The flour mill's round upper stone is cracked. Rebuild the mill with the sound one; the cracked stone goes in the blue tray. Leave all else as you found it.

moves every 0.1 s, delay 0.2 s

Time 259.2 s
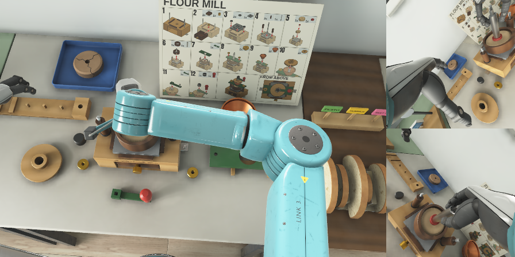C566 R466679340498600501480499598032t516523625i523571625m506571625e544637299 L403673332500600500468500405096t516526615i521380616m504380617e337628264

hold
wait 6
L501500500
L506500497500501500500
R500499500 L513500492500502500500
R500493500 L524500486500503500500
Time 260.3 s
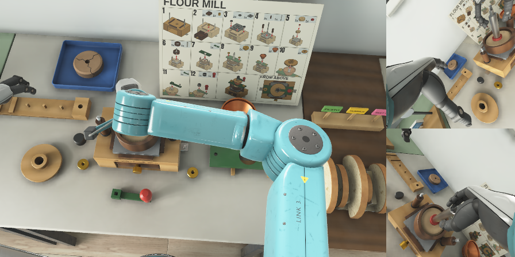C566 R466679340498600501480499598041t516519625i523575625m506575625e544637299 L404673332500600500468500405096t516526615i521380616m504380617e337628264

R500484500e500488502 L534500482500504500500
R500473500e498482504 L542500478500505500500
R501465500t500498500i500502500m500502500e500480504 L547500475500506500500e519509529
R508462499500501501500t500492500i500507500m500508500e506481502 L548500473500507500500e524510533
R518464498500502502500t500487500i500513500m500513500e515482498 L548499473500507500500e530511535
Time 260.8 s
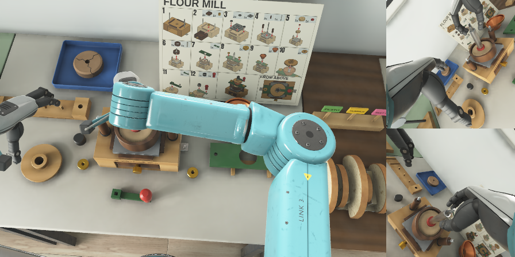C566 R466669340498600501480499598042t516519625i523576625m506576625e544631300 L422673322500600500461500408096t516526615i521380616m504380617e343632274

R534478495499503502500t500483500i500516500m500516500 L549500473500506500500e536514537
R547491494499503502500t500483500i500516500m500516500 L549500474500506500500e542513537
R555500493499503502500 L550502476500506500500e548513536
R556500493499503502500 L550504479499505499500
R555500492499503502500 L551509486499502498500
